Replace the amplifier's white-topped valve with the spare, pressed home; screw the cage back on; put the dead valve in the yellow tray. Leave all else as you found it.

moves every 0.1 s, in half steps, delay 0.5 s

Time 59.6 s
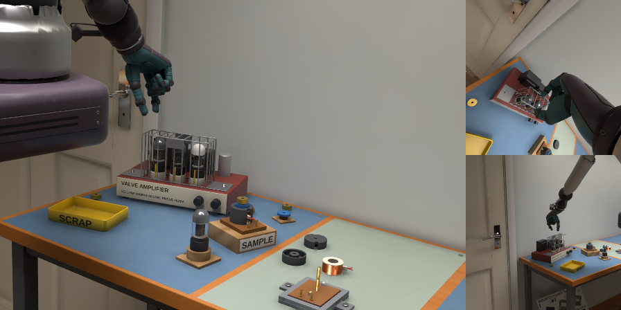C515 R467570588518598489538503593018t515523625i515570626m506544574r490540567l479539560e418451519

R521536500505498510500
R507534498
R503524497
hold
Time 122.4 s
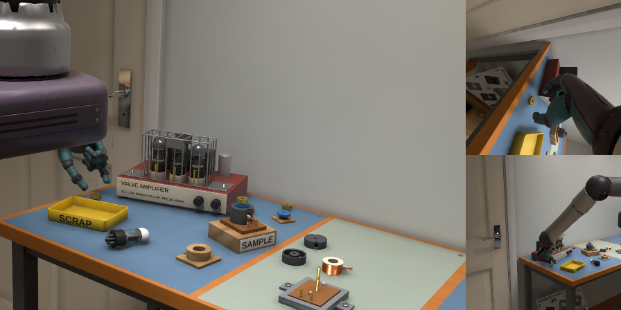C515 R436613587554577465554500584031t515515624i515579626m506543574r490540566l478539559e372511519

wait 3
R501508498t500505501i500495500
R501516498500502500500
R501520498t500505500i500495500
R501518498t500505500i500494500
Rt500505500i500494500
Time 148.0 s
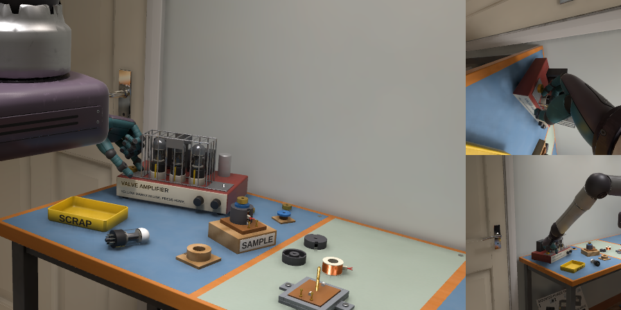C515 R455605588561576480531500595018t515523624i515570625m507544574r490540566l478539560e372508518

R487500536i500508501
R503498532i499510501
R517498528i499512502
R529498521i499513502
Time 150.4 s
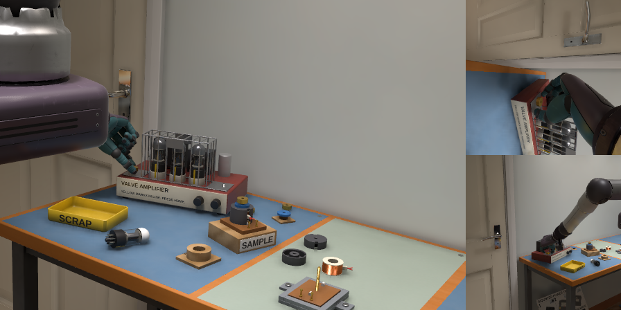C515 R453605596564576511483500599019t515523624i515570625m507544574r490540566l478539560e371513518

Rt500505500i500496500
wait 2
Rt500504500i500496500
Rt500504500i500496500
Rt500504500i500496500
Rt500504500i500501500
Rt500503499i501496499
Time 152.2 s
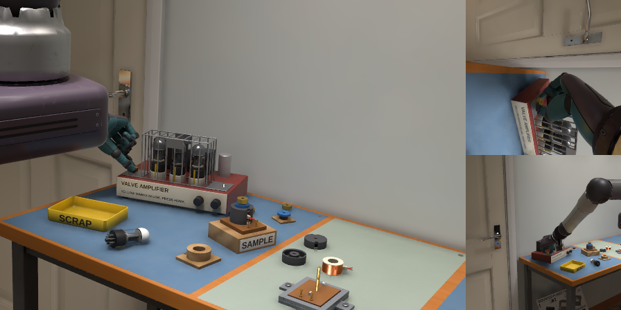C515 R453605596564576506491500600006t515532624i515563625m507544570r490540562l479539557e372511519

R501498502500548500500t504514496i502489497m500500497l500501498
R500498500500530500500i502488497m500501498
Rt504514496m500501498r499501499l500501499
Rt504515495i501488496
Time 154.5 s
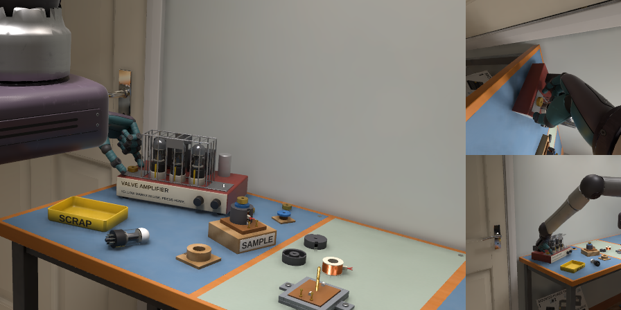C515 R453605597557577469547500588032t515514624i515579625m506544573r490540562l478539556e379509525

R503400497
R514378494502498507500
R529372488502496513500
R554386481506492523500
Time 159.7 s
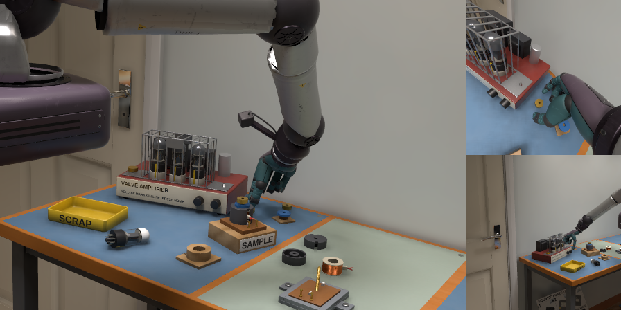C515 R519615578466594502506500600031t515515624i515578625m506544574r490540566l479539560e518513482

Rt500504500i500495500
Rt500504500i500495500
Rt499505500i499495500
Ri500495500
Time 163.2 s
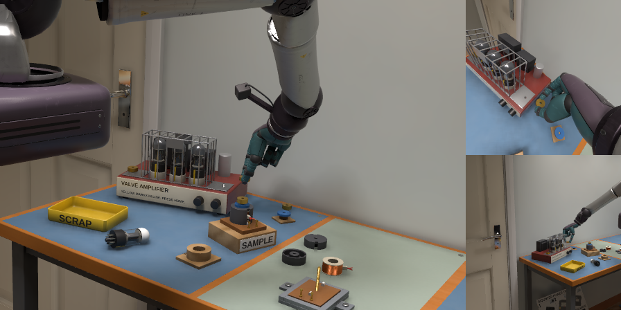C515 R512599579466594499495499600009t516528625i515560626m506544565r490542557l478541553e517500482

R496520499500498500500
hold
hold
hold
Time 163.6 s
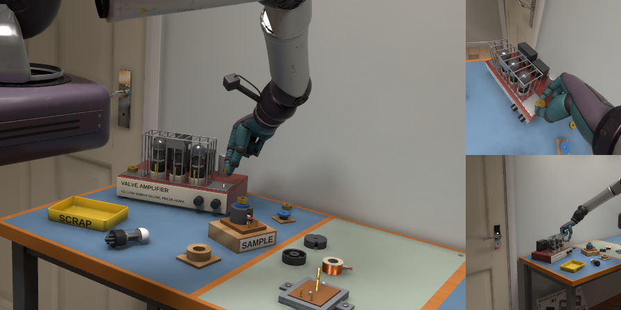C515 R505599580466594494481500598009t516528625i515560626m506544565r490542557l478541553e516502486

hold
hold
hold
R499498498
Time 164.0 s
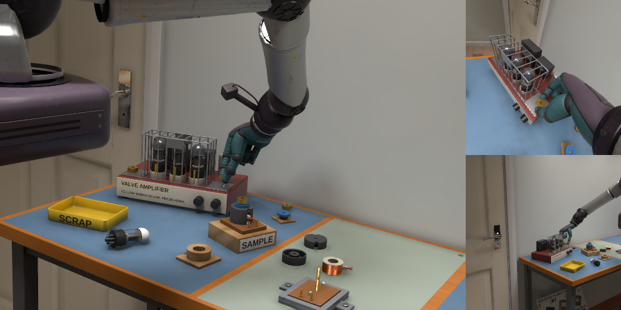C515 R504602581466594493480500598009t516528625i515560626m506544565r490542557l478541553e516505486

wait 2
R500502500
R502504501501500498500
R500506500
R500504500
R498504499
R500504500
R499504498
R499504498
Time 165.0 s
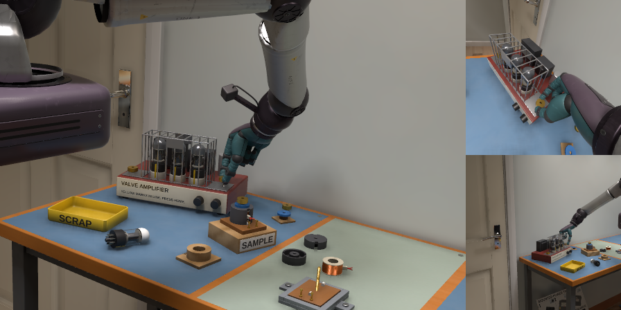C515 R504603581467594493480500598009t516528625i515560626m506544565r490542557l478541553e516505487

hold
hold
hold
hold
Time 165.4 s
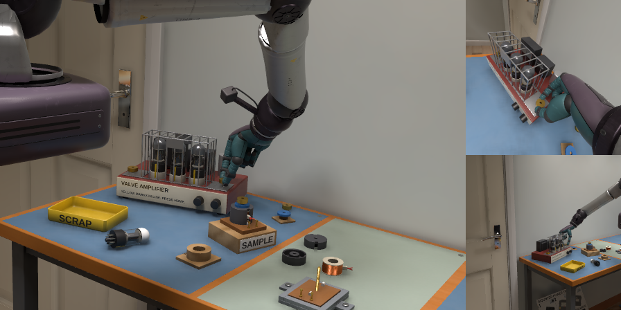C515 R504604581467594493480500598009t516528625i516560626m506544565r490542557l478541553e516506487

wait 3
R501500498500514500500
R501502496500528500500
R502502494500540500500
R500502494500544500500
R500500494500546500500t500509498i501491497
R499500496500546500500t500510498i502490497l500500499
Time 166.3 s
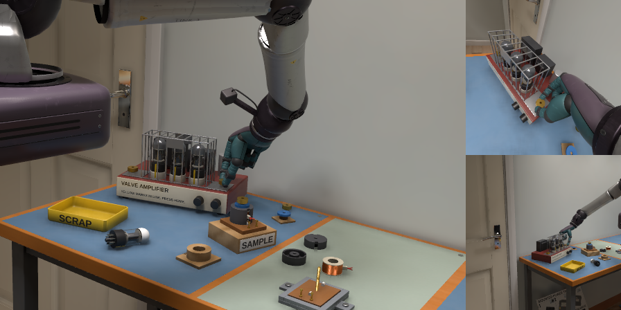C515 R504604581467594493480500598009t516528625i515560626m506544565r490542557l478541553e516506487

R499500496500546500500t500512497i502488496m500501499
R499502496500544500500t501510498i502490497m500501498r500501499
R499500496500532500500t501512497i501489496l500501499
Rt502513497i502488496
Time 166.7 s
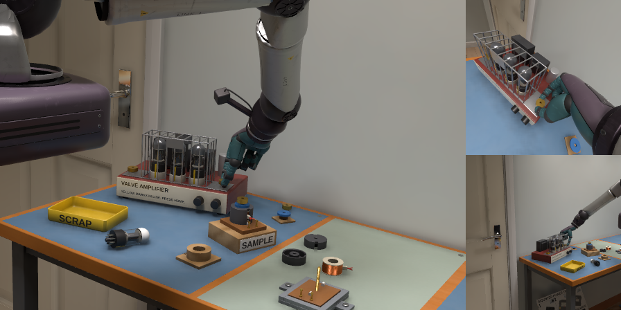C515 R504605581466594500501500600009t516528625i516560626m506544565r490542557l478541553e516501485

Rt502515496i502486495r500500499
Rt502516496i502485495
hold
Rt502516496
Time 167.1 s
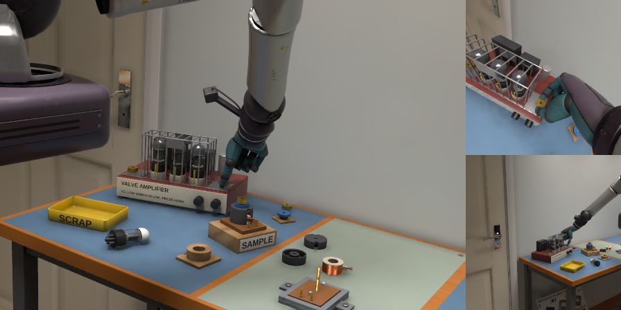C515 R504605581467594509527500596009t515528625i516559626m506545564r490543557l478541552e515494486

Rt501508498i501492498
Rt500499500i501500500
Rt500498500i500502500
Rt500496500i500504500
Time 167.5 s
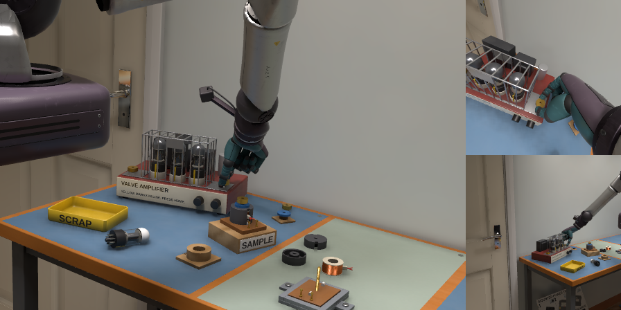C515 R504605581467594511531500595009t515529625i516559626m506545563r490543556l478542551e514494486

R499500498t500492499i499511499m500500502r500499502l500499501
Rm500499506r500497503l501498505
Rt500498500i499507500m500499504r500498506l500499503
Rt500502500i500502500m500499507r500499504l501498505
R489498495i500499500m500499506l501499504
R474498488i500499500r500500502
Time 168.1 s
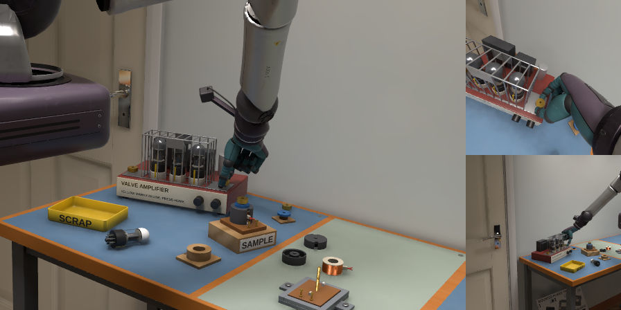C515 R505605581468594510531500595013t515526625i516563626m506545563r490543556l478542551e514494486

R474500482m500500502r500500502
R493500481m500500501r500500502l500500502
R513498479r500500502
R524498474r500500502
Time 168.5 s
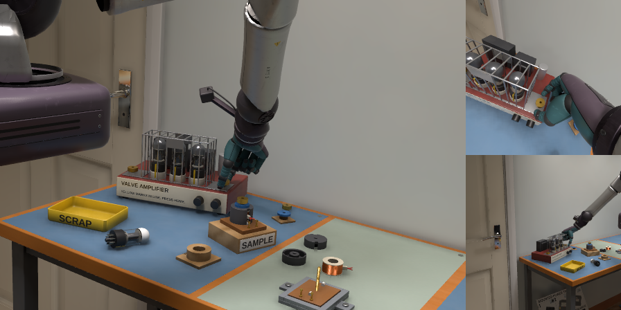C515 R505605581467594510531500595020t515522624i515571625m506544570r490541561l478540556e515494486

R525498466r500500502
R518500460i500495499
R508500461i500491499
R493500469500498500500i501489498
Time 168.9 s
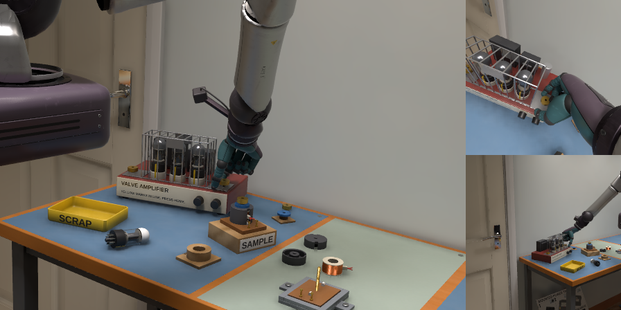C515 R502605578468594510531500595019t515523624i515571626m506543573r490541564l479539559e515493485

R480500482i501489498
R471500498i501493499
R469500512i500498500
R468500524i500501501
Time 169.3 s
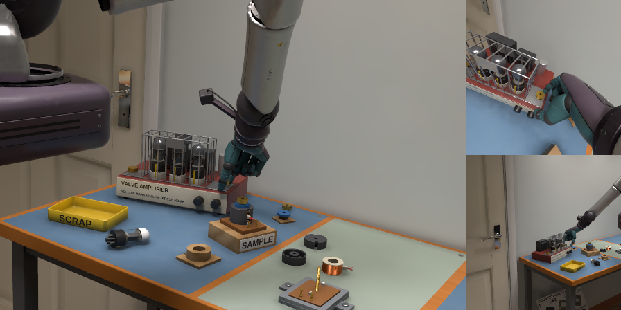C515 R506605574468594511531500595022t515523624i514578626m506543574r490541566l478539560e517493479

R471500533i500505501
R478500537i500509502
R492500535i499512502
R507500527i499513502
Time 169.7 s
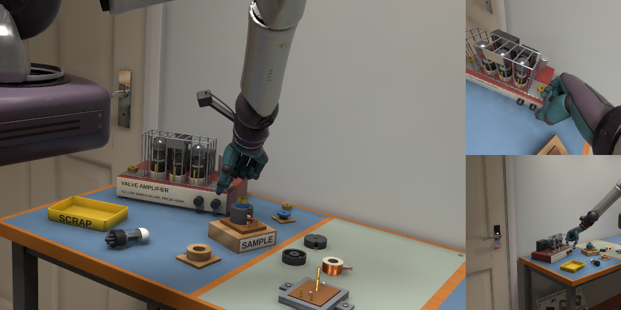C515 R503605571468594511531500595016t515523624i515565624m506543574r490541566l478539560e517493479

R515500513i499509501
R524498497i499501500
R527498485i500498500
R529498473i500496500
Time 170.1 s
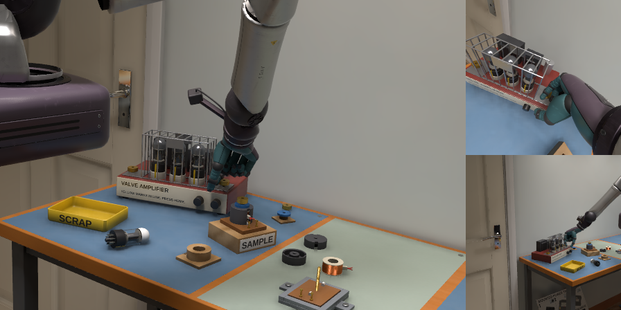C515 R499605576467594510530500595015t515523624i516563624m506543574r490541566l478539560e515492485

R524498468
R520500462i500494499
R507500462i500491499
R491500468500500500500i501489498
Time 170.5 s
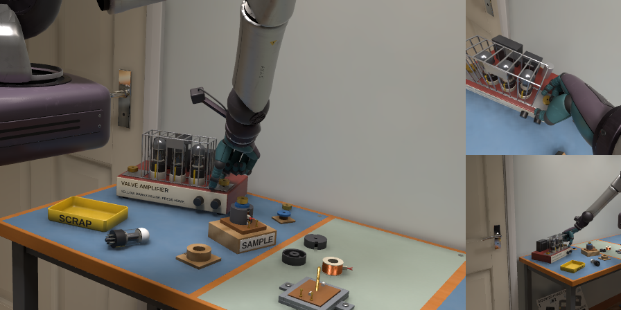C515 R501605578468594510530500595020t515523624i515574625m506543574r490541566l478539560e515493484

R479500481i501489498
R471500498i501493499
R469500512i500498500
R468500524i500502501
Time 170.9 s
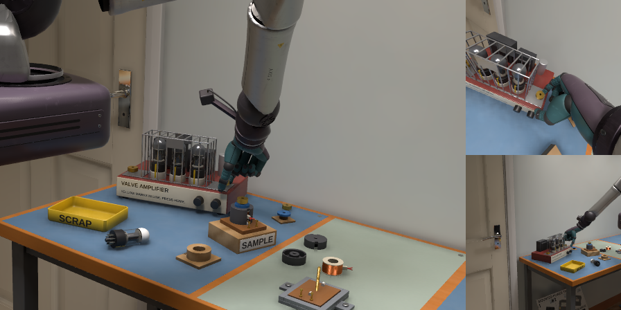C515 R506605574468594511531500595022t515523624i514577626m506543574r490541566l478539560e517493479

R469500533i500505501
R476500537i499510502
R492500535i499512503
R507500527i498513502
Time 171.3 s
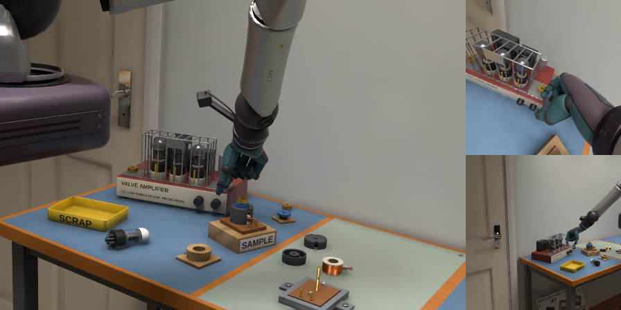C515 R503605571468594511531500595016t515523624i515565624m506543574r490541566l478539560e517493479

R517500513i499508501
R524498497i500501500
R527498485i500499500
R529498473i500497500
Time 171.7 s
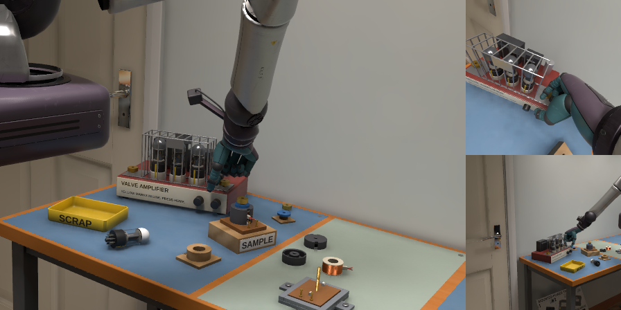C515 R498605576468594511531500595015t515523624i516563624m506543574r490541566l478539560e515492485

R524498468
R518500461i500494499
R505500462i500491498
R491500468i501489498
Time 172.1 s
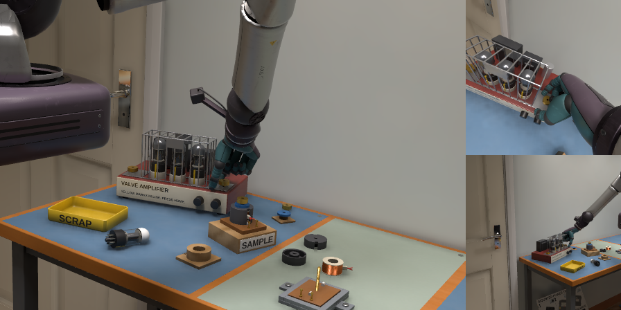C515 R501605578468594510531500595020t515523624i515574626m506543574r490541566l478539560e515493484

R478500483i501490498
R471500498i501493499
R469500512
R468500524i500500501
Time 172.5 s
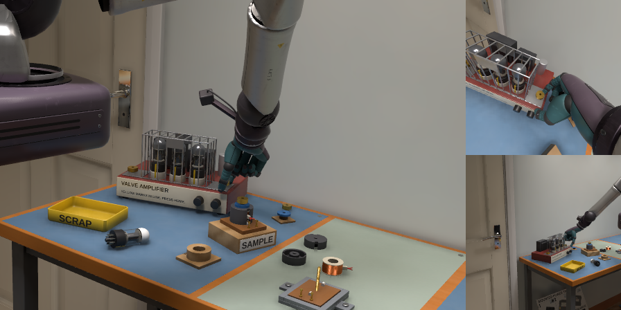C515 R506605574468594511531500595022t515523624i514577626m506543574r490541566l478539560e517494479

R469500533i500503501
R476500537i500508502
R491500537i499511503
R507500531i499512503
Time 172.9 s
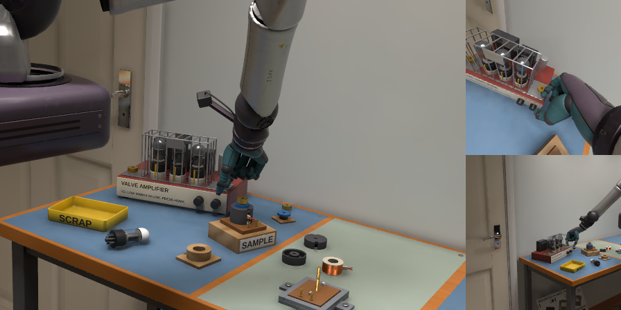C515 R503605571468594511531500595016t515523624i515565624m506543574r490541566l478539560e517493479

R518498522i499507501
R532496512i499503500
R532496505
R523496501
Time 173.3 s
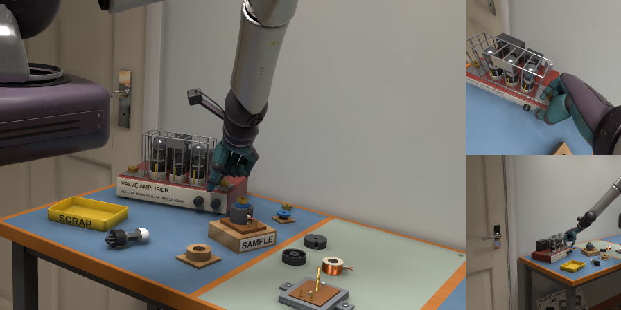C515 R499605576468594511531500595015t515523624i516564624m506543574r490541566l478539560e515492485

Ri500499499
hold
R501498498i500499500
hold
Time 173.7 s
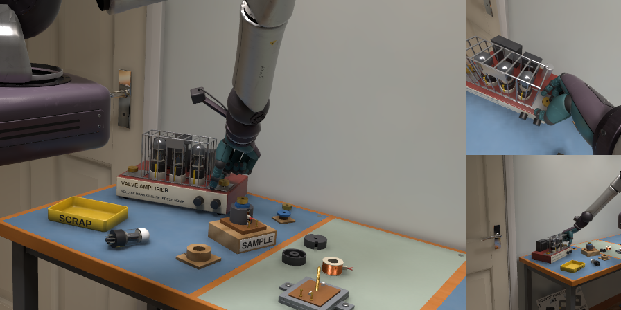C515 R502605580468594510531500595019t515523624i515572626m506543574r490541566l478539560e515494486

hold
Ri500499500
hold
hold
R483500495
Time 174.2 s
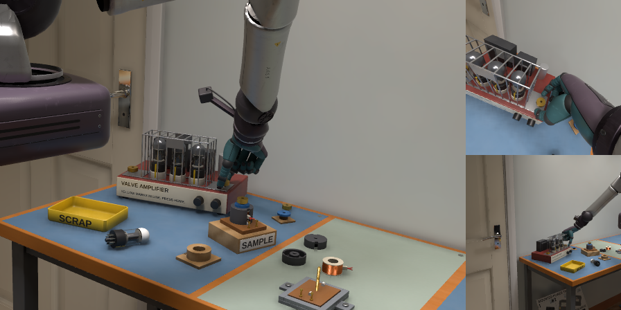C515 R504605580468594511531500595019t515523624i515571625m506543574r490541566l478539560e515494486

R472500489
R481500486500502500500
R503498482
R520498477
R526498470
R520500462
R512500460i500493499
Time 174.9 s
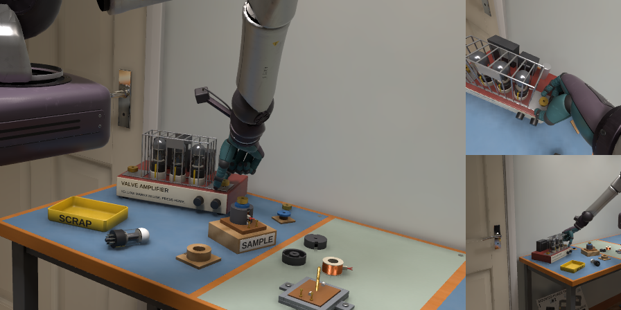C515 R501605579468594511531500595019t515523624i515571625m506543574r490541566l478539560e515493486

R498500466i501491499
R485500475i501489498
R474498490i501491499
R469498505i501495499
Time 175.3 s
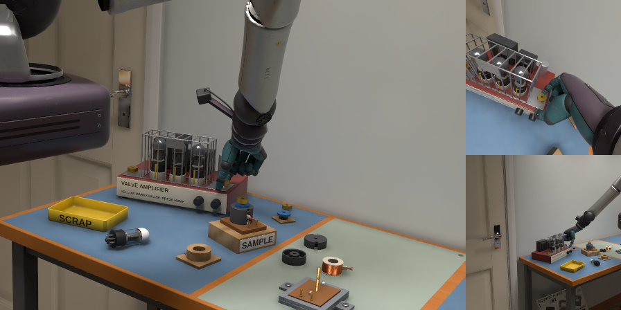C515 R505605575468594511532500595022t515523624i515577626m506543574r490541566l478539560e516493481

R467498519i501497500
R466498530
R473500536i500505501
R483500537i499508502
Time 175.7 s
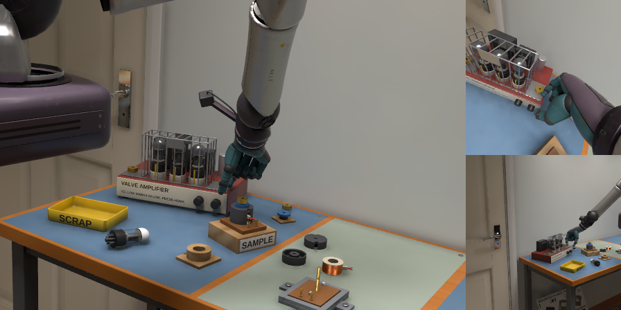C515 R504605571468594511532500595018t515523624i515569625m506543574r490541566l478539560e517493478

R497500530i499510502
R511500520i499509502
R520498504i500504500
R526498491i500501500
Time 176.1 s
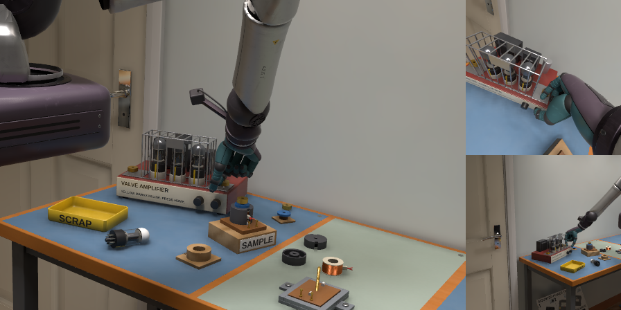C515 R499605574468594511532500595014t515523624i516561623m506543574r490541566l478539560e515492483

R529498479
R528498471
R522500463i499496499
R514500460i499493499
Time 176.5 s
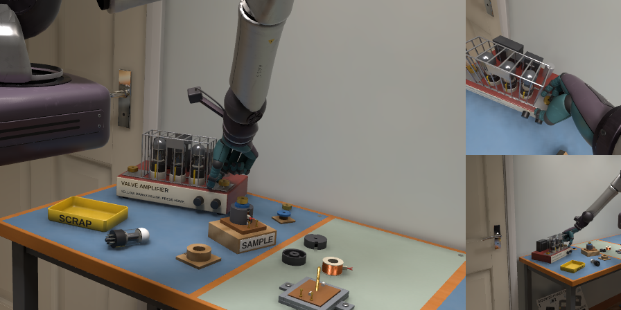C515 R500605579468594511531500595019t515523624i515571626m506543574r490541566l478539560e514492486

R498500464i500490499
R485500475i501489499
R474498490i501491499
R469498505
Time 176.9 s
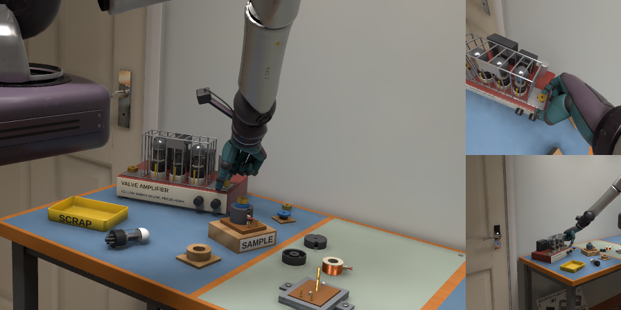C515 R505605575468594511532500595022t515523624i514578626m506543574r490541566l478539560e516493481

R469498520i501498500
R468498530i501501500
R475500534i500505501
R485500535i499508502
